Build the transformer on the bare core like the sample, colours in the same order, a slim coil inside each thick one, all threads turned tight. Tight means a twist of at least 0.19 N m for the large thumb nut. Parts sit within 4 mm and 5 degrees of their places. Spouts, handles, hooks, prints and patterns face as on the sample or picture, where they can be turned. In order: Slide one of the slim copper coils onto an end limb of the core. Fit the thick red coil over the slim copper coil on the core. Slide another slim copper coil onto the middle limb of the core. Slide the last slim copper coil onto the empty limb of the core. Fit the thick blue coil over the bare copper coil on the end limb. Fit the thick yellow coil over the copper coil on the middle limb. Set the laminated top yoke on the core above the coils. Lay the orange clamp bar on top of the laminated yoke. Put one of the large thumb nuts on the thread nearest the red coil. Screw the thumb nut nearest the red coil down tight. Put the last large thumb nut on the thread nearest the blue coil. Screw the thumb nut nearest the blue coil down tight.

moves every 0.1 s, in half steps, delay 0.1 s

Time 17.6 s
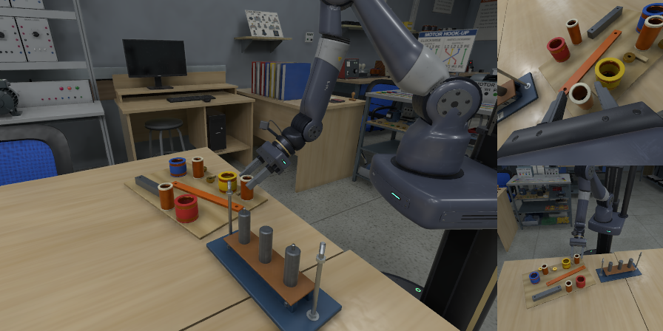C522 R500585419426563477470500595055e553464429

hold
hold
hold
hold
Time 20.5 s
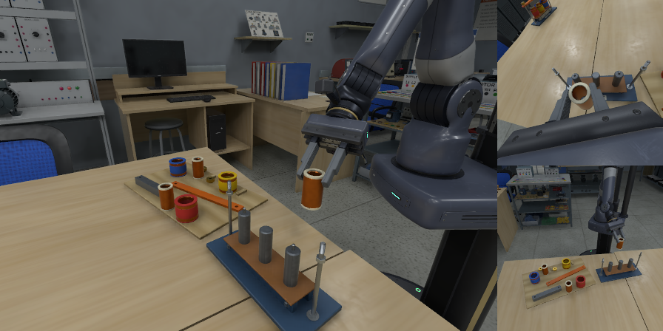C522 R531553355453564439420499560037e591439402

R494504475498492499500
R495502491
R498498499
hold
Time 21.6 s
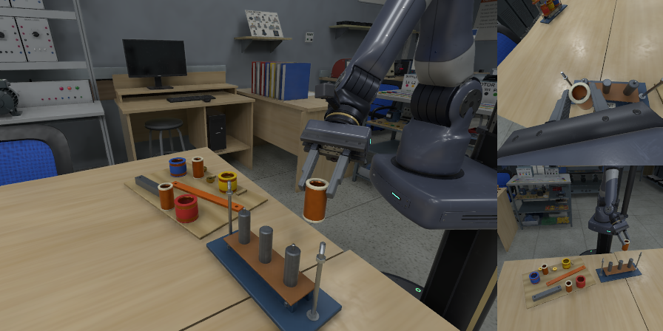C522 R529554347457563435417500555037e588440398

R461508445
R462514448
R471518463
R486518483499500502500
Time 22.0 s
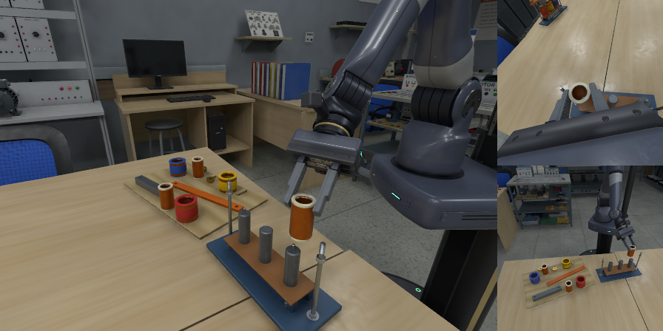C522 R521556337458564436417500555037e581444392

R497518497
R501518503
R501522503
R501538503
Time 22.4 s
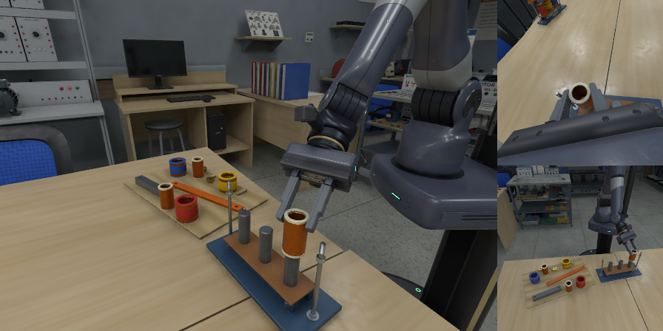C522 R519561334457563435417500555037e575448388

R501554503
R501556503
R501550503
R502538501
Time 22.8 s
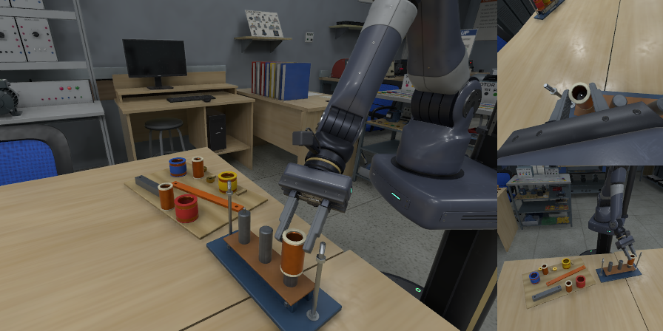C522 R519571334457563435417500555037e568454384

R502522501
R504508502
hold
hold
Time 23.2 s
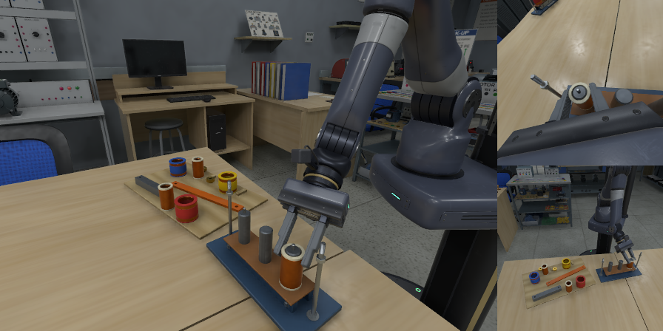C522 R519577334457563435417500555037e564459382

R501500503
R501500503500500500510
R501500503500500500507
hold
hold
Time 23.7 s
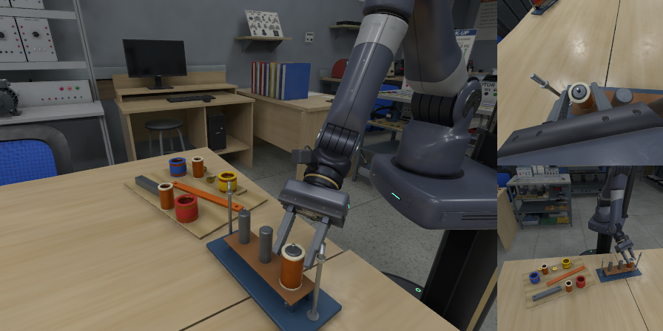C522 R519577334457563435417500555044e563459382

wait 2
R503486503
R507468510
R511444516
R512422523
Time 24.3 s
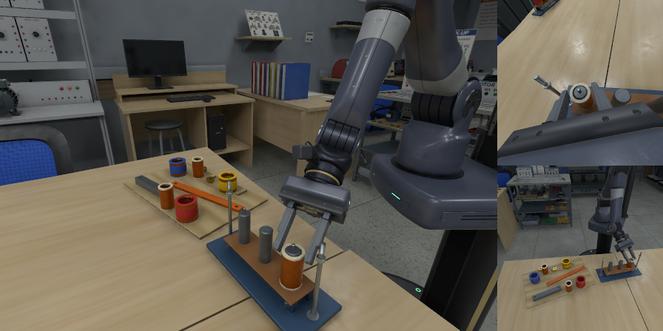C522 R520574335457563435417500555044e566456383

R509410533500502500500
R500408544500506500500
R480422559497512501500
R458444573497518501531
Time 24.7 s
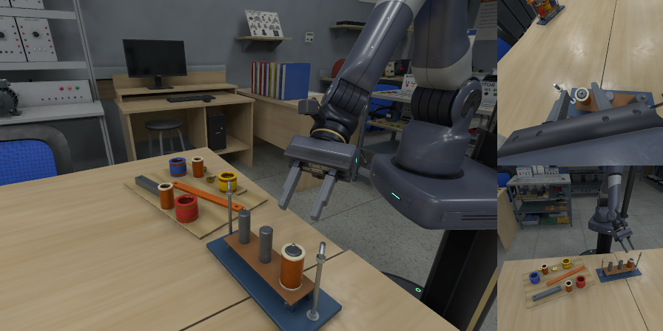C522 R521556342456563436418500557044e581444394

R442470581497520501500
R432488584499520502500
R428502584499522502500
R428508584499522502500
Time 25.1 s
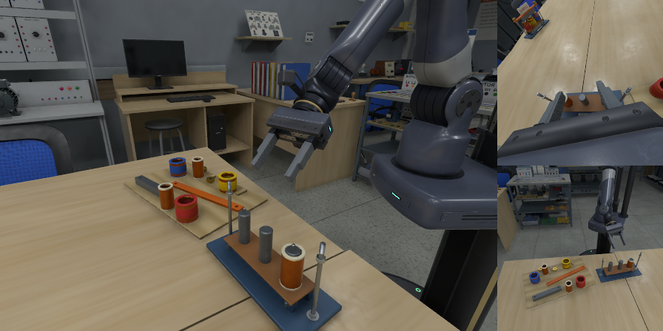C522 R510549358447561442426500568067e585441403

R430514583498522504500
R430520583498522504500
R431526581499522502500
R434530580499520502500
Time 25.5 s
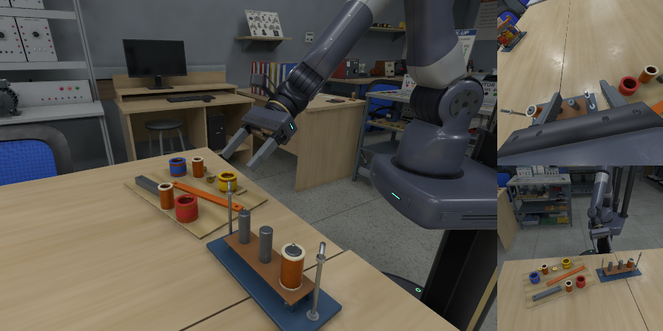C522 R494552376437560451439500579075e575445408

R436538574498520504500
R439548569498522504500
R442562555499518502500
R451570542499514502500
